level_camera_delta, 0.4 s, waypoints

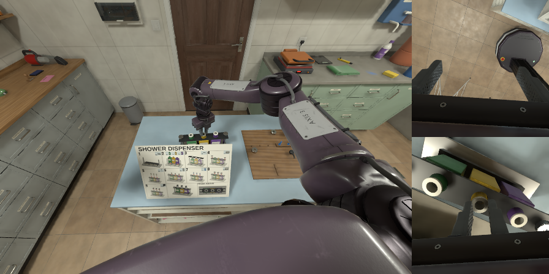R -11 590 491, 0 100 0, 82 0 57, 22. L -541 296 38, 0 100 0, 95 0 30, 110. Base. Head -17 52. Camera 753, 0 79 61, 100 0 0

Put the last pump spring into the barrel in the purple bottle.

R500483500 L500500500 B500500500 E501500
